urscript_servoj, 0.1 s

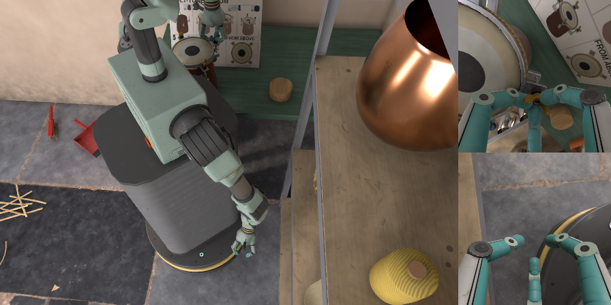R joints 17 19 -109 38 -134 46 116, 88 -314 333, -34 -25 -91, -28 95 -15, 36, tips 0 -26 146, 22 13 147, -22 13 147. L joints 112 65 -103 128 -114 110 71, 370 307 991, -1 0 -100, 71 71 0, 9, tips 0 17 131, 8 -8 130, -9 -5 130. Torso joints 339. Base. Camera -121 -647 1839, 25 47 -85, 84 -53 -4
servoj([0.2923, 0.3333, -1.8984, 0.6586, -2.3302, 0.8058, 2.0306]) # right
rq_move(191) # right
set_thumb([0.000, -0.026, 0.146]) # right
set_index([0.022, 0.013, 0.147]) # right
set_middle([-0.022, 0.013, 0.147]) # right
servoj([1.9559, 1.1364, -1.8056, 2.2273, -1.9887, 1.9124, 1.2419]) # left
rq_move(238) # left
set_thumb([0.000, 0.017, 0.131]) # left
set_index([0.008, -0.008, 0.130]) # left
set_middle([-0.009, -0.005, 0.130]) # left
set_torso([0.339])
set_base([0.000, 0.000, 0.0000])

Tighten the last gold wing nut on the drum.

servoj([0.2953, 0.3388, -1.9019, 0.6723, -2.3373, 0.8102, 2.0410]) # right
set_thumb([0.000, -0.026, 0.147]) # right
set_index([0.023, 0.013, 0.147]) # right
servoj([2.0159, 1.1383, -1.8777, 2.2291, -1.9662, 1.8763, 0.6108]) # left
rq_move(255) # left
set_thumb([0.000, 0.008, 0.126]) # left
set_index([-0.002, 0.001, 0.122]) # left
set_middle([0.001, 0.000, 0.123]) # left
set_torso([0.338])
set_base([0.000, 0.000, -0.0002])
